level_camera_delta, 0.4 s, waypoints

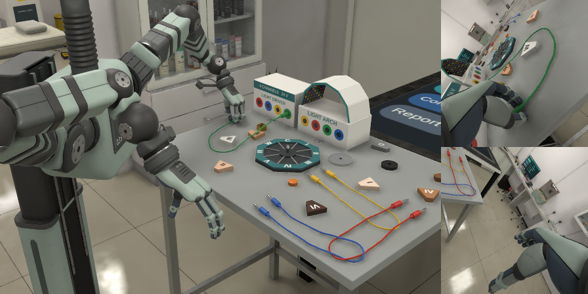R -60 518 742, 0 100 0, 88 0 -48, 81, tips 13 -10 103, 18 89 104, 3 90 105, -11 90 102. L 26 706 1623, 1 100 1, -64 0 77, 19, tips 13 -23 105, 20 -54 106, 5 -55 106, -8 -34 55. Base. Camera 718, -1 45 89, 100 3 0

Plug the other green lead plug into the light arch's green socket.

R500500500 L499502501500500501483t500492499i500510500m500509500r500500500 B500500500
